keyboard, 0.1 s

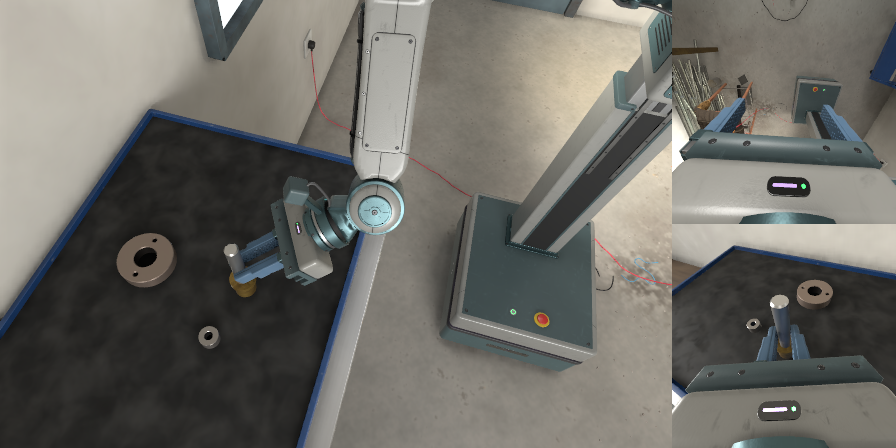R -107 564 263, -84 50 -22, -25 0 97, 18. L 951 398 111, 0 100 0, -96 0 27, 110. Camera 635, 3 86 51, 100 -4 0

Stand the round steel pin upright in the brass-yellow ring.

R> x18
